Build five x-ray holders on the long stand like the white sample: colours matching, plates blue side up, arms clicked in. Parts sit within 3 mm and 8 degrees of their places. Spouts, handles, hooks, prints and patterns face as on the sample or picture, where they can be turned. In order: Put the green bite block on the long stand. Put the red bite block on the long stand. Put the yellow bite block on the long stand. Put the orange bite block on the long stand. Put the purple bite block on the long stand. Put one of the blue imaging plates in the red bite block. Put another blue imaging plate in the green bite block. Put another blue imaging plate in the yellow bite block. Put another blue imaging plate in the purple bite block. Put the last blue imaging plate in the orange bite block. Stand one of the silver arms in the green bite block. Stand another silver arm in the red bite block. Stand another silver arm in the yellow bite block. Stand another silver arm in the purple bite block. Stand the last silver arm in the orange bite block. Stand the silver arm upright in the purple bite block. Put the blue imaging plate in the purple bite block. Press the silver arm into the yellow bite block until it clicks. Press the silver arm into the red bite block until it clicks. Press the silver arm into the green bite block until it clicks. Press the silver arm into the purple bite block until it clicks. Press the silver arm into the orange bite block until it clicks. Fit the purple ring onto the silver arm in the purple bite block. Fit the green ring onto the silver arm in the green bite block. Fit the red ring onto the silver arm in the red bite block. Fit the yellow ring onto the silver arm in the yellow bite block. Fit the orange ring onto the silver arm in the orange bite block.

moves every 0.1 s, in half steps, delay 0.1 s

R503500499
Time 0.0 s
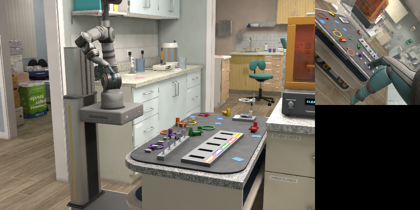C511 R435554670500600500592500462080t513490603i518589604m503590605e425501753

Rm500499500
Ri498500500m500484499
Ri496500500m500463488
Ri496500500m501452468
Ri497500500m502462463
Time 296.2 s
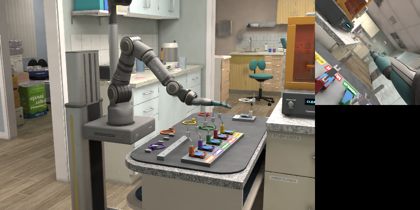C511 R557592613541588478578453457025t546587562i523620581m504629586e467515671

R491540482
R498538493
R503530497
R504524499
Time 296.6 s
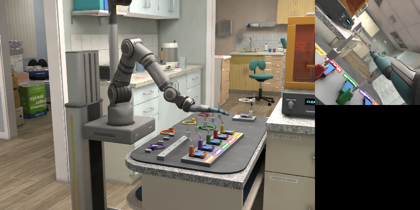C511 R556598611541588478578453458025t546587562i523620581m504629586e470517667

R505518497
R505520497
R506524495
R506528495
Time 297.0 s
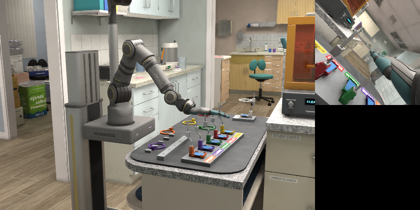C511 R557600611541588477577453458025t546587562i523620581m504629586e471518666

hold
hold
hold
hold
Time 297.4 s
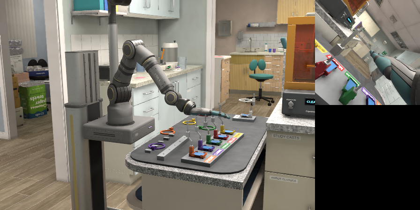C511 R557600611541589477578454458025t546587562i523620581m504629586e472518666

R501506498
R498488499
R496462499
R492440491
R476444463
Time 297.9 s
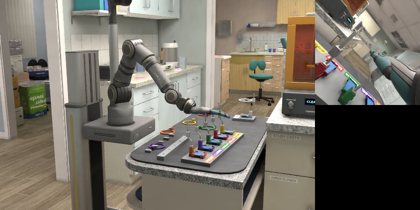C511 R557598611540589478578454457025t546587562i523620581m504629586e470517667

R458466432
R447488410
R447500408
R459518430
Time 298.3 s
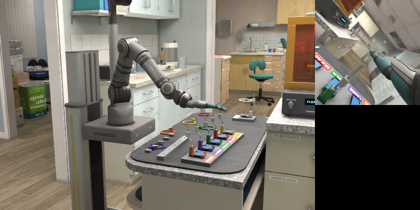C511 R549591599541589478578453458025t546587562i523620581m504629586e463517663

R475532459
R491538482
R499536491
R501530496
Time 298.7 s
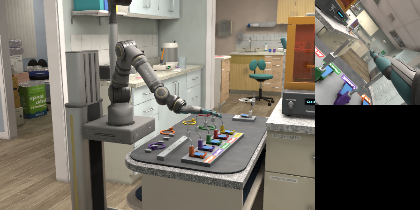C511 R545596591541588478578453458025t546587562i523620581m504629586e464520658

R503524497
R505520497
R505520497
R505522497
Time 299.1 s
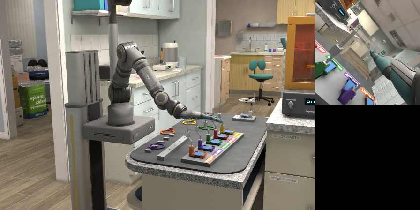C511 R545599591541588477578453458025t546587562i523620581m504629586e465522656

R505526497
R505526497
hold
hold
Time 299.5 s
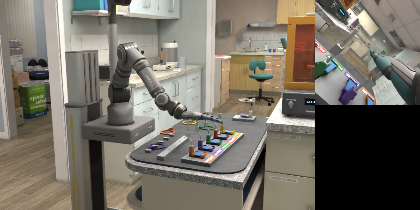C511 R546600591541588477578453458025t546587562i523620581m504629586e465522656

R501506498
R497482497
R493456489
R484434478
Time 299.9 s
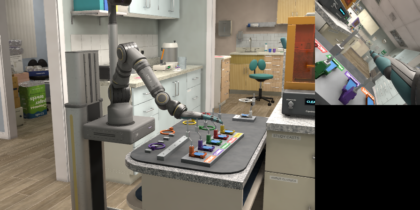C511 R545599591540589478578454457025t546587562i523620581m504629586e464521657

R467444446
R449472415
R446500405
R454516419
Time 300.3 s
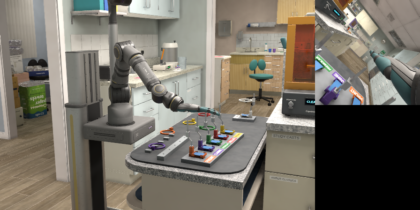C511 R539590580541589478578453458025t546587562i523620581m504629586e460522654

R472532449
R489544476
R498542493
R503532497
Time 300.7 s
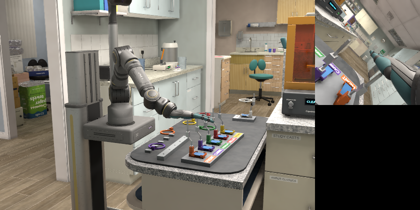C511 R534596571541589478578453458025t546587562i523620581m504629586e460527648

R505524497
R505520497
R505522497
R507526498
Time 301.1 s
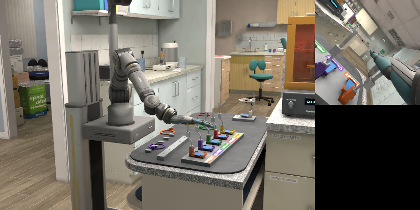C511 R535600571541588477578453458025t546587562i523620581m504629586e461528646

R507526498
hold
hold
hold
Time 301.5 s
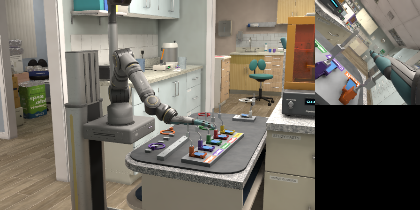C511 R535600571541589477578453458025t546587562i523620581m504629586e461529646

R503522497
R503520497
R501506496
R501488498
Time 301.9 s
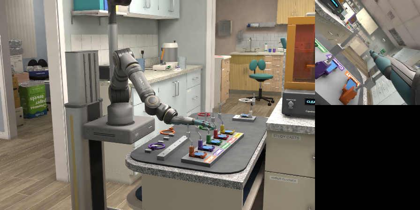C511 R535600571540589477578454458025t546587562i523620581m504629586e461528646

R500462500
R497434503
R488412511
R476406522
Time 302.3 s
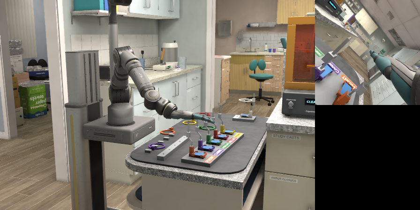C511 R534590572541589478578453458025t546587562i523620581m504629586e460524651

R463416537
R452432546
R457452543
R465466531
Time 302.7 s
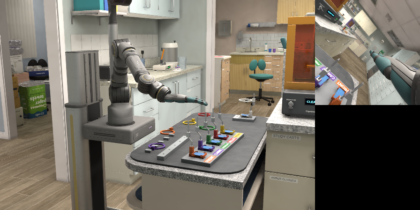C511 R528578578541588477577453458025t546587562i523620581m504629586e458517660

R482482517
hold
R499500502
hold
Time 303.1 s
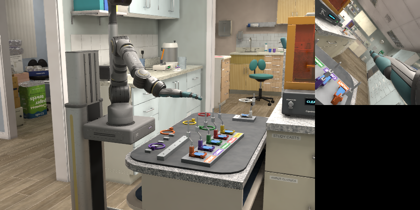C511 R524575581541588478578453458025t546587562i523620581m504629586e456514666

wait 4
R502502501
hold
hold
hold
B500501500
B500509500
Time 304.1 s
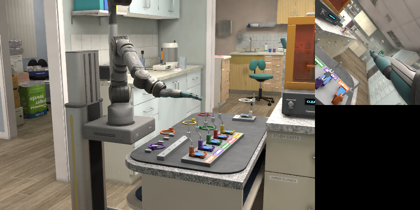C511 R524575581541588478578453458025t546587562i523620581m504629586e456514666

B501524500
B502539500
B502549500
B501552500
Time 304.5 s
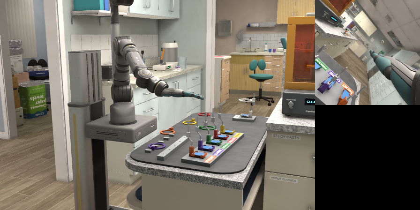C511 R530575592541588478578453458025t546587562i523620581m504629586e462514679

B501548500
B501537500
B501521500
hold
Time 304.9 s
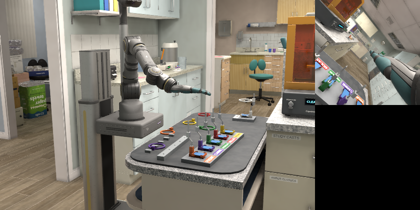C511 R538575609541588477578453458025t546587562i523620581m504629586e469514694

hold
hold
hold
hold
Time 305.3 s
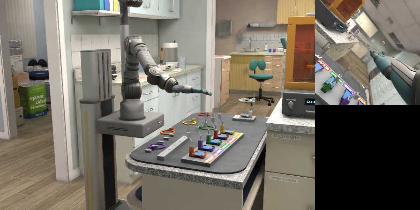C511 R537575609541588478578453458025t546587562i523620581m504629586e469514694

hold
hold
Rt503498501i499499502m500499501
Rt516484510i496492509m499480514
Rt519460525i493482516m499440518
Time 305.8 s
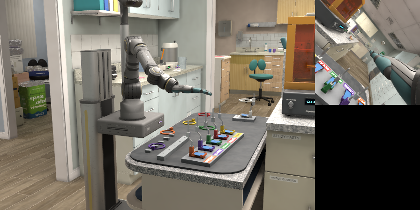C511 R537575609541588478578453458025t550585564i522619583m504625589e469514694

Rt501435538i492475519m500415491
Rt465421535i494476515m502428467
Rt453435521i496483509m501462462
Rt461463507i498491504m500491479
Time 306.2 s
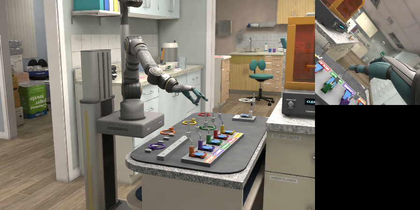C511 R537575609541588478578453458044t536509606i514592603m504538573e469514694

Rt481480497m501498490
Rt489491497
R487504500503498503500t494504500i500495502
R465510504509496505500t496512501i500489502
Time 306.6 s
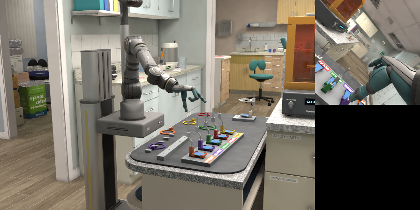C511 R537575609541589478578454458058t514491604i513588604m505536563e469514694

R436520505515492511500t498516501i499489501
R405532508521490519500t499512500i499488500
R391546507522492530500t500510500i500490500
R389558505521496538500t500511500i500489500
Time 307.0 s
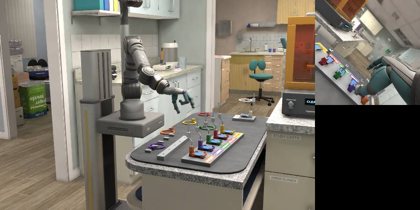C511 R522581611532594490584467457035t513508605i512574605m505536563e467514693

R400572498516498543500t500512500i500489500
R409584488514496542500i500489500
R417594476517492533500t500501500i500498500m500500499
R423600463521488519500t500505499i501493499m500500498
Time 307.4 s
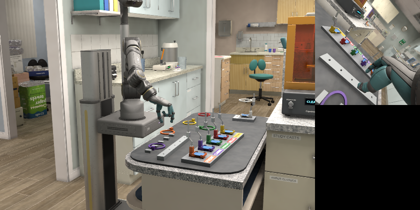C511 R504595609508600500590493458018t513518605i513562606m505536563e467517688

R435592461523486507500t500502500i500497500m500501500
R449572467521486500500t500503499i500494499m500501500e481562421
R469546478514490496500i500499500m500500501e483546448
R485522489507496498500
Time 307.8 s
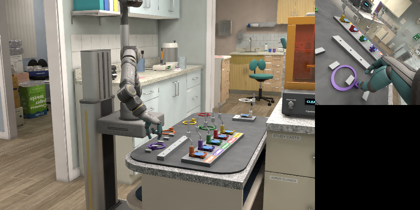C511 R493609604505599514594500465014t513521604i513558605m505537562e464528673

Rt500499500
hold
hold
R502518501
R504536501
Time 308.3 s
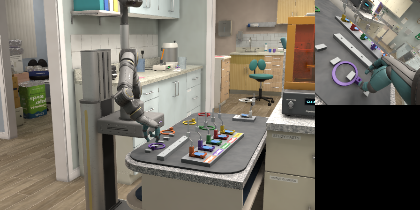C511 R493610603505599515594500465015t513520604i513558605m505536562e464529672

R504544501
R504536501
hold
R502508501
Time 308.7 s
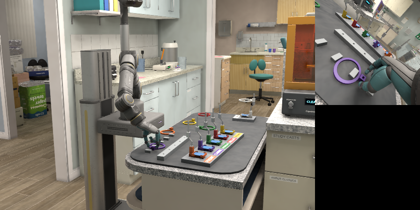C511 R493618603505599515594500465015t513520604i513558605m505536562e464532670

hold
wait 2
Rt500504500i500496500
hold
hold
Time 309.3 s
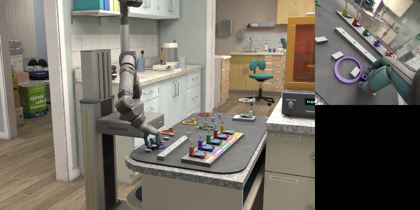C511 R493618603505599515594500465013t513521604i513557605m505536562e464532670

Rt500503500i500496500
Rt500503500i500496500
Ri500496500
Rt500503500i500495500
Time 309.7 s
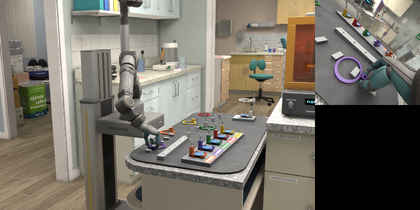C511 R493618603505599515594500465007t513525604i513552605m505536562e464532670

Rt500503500i500496500
Rt500501500i499500500
Rt500504499i501496498m500500499
Rt501509497i502491496m500500497
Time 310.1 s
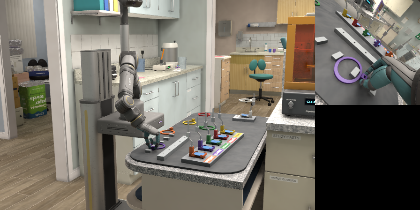C511 R493618603505599515594500465005t513526604i513550605m505536562e464532670

Rt501512496i502487495
R500494500t501512496m500500497
R499484497m500500497
R499474496
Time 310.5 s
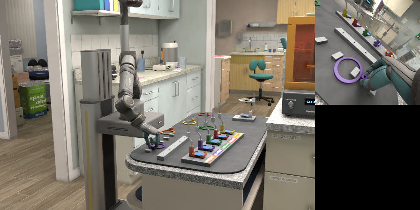C511 R493617603505599515594500465003t513527604i513549605m506537559e464531670

R499470496m500500497
R501474496
R501484498
Rm500500498
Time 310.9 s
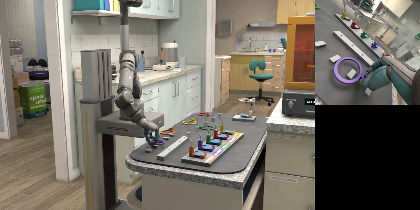C511 R493613603505599515594500465003t513528604i513549605m506537556e465530671

hold
hold
R502492501497506495500m500501498
R504484501497514491500
R506472502493524483500
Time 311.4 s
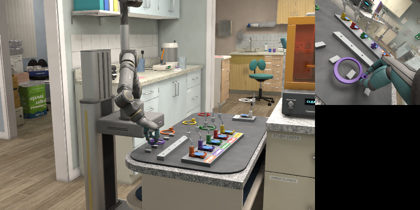C511 R493612603507599514593498463003t513528604i513549605m506537554e464529672

R508464500490530478500
R510458501488536477500
R512454502486538477500
R514450502486538479500
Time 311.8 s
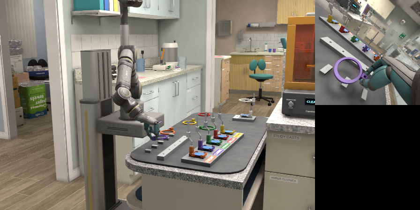C511 R495605603522597505583484447003t513528604i513549605m506538553e462522679

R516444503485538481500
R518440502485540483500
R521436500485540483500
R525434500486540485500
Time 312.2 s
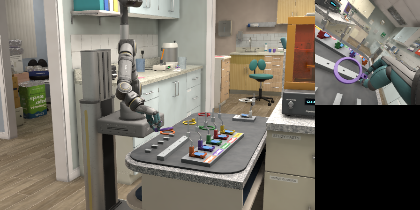C511 R498596602532594491568471432003t513528604i513549605m506538553e461517687

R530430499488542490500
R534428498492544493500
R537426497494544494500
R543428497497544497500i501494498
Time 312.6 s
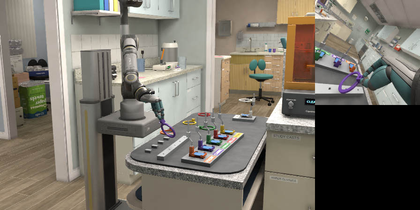C511 R503582602534590473542460419000t514533602i514542603m506538553e464511702

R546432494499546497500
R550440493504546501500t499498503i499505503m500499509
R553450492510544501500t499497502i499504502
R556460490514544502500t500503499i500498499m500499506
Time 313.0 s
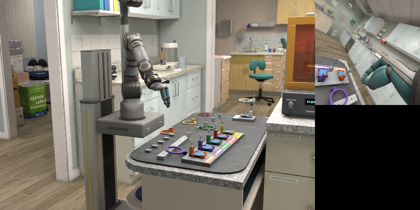C511 R512571600526590465517460410000t513533603i514544604m506537557e466510707

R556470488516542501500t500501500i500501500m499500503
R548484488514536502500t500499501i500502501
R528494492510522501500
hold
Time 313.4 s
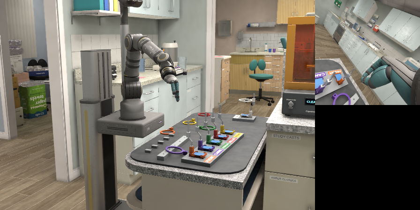C511 R521566599517593469495469405000t513532604i514546605m505536562e470512702

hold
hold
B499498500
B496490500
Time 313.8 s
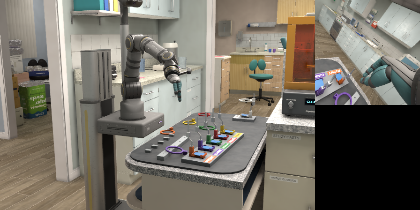C511 R521566598516594469493470405000t513531605i514547605m505536562e470512701

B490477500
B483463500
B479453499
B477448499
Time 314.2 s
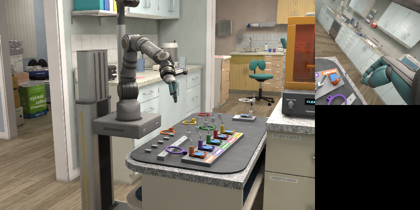C511 R514566592516594469493470405000t513531605i514547605m505536562e463512695

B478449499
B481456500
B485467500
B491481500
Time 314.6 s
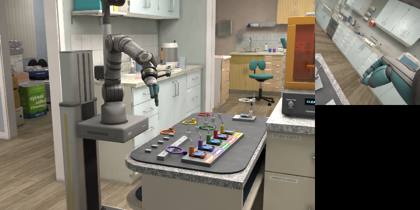C511 R495566574516594469493470405000t513531605i514547605m505536562e444512677

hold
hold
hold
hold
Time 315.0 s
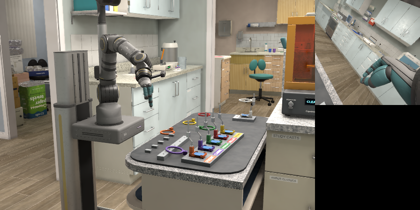C511 R493566573516594469493470405000t513531605i514547605m505536562e443512676

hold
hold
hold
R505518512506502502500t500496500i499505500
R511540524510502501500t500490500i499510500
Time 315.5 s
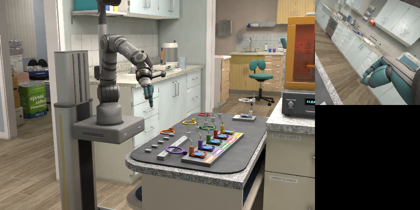C511 R493566573516594469493470405000t513531605i514547605m505536562e443512676

R525570541516504497500t500489500i499511500
R536588551518504491500
R552598554516504482500
R562602549515504478500
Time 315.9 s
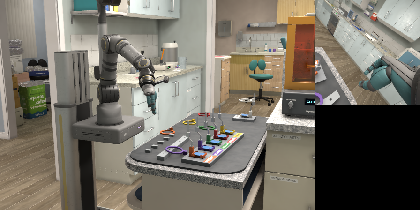C511 R498579580519596478490479403014t513521605i513558605m505536562e445512674

R571602539516504476500
R578602527518504476500
R582598513521502481500
R578592504521500486500
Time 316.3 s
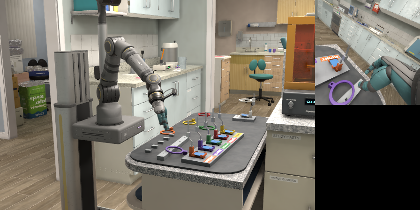C511 R511597587532594487485491402015t513520605i513558605m505536562e452517667

R564572497518498491500
R547552496514498494500
R526528496e509524471
hold
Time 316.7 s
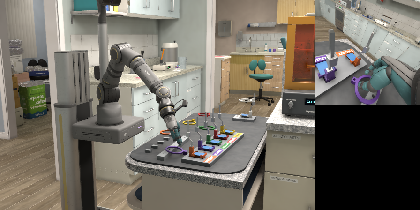C511 R522610588537593497485503401015t513520605i513558605m505536562e458524658

hold
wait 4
R498498499
hold
hold
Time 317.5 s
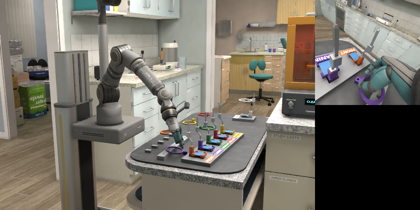C511 R523610587537593498486504401015t513520605i513558605m505536562e457524658

hold
R509518497501500504500
R518534495500500506500
R522544496
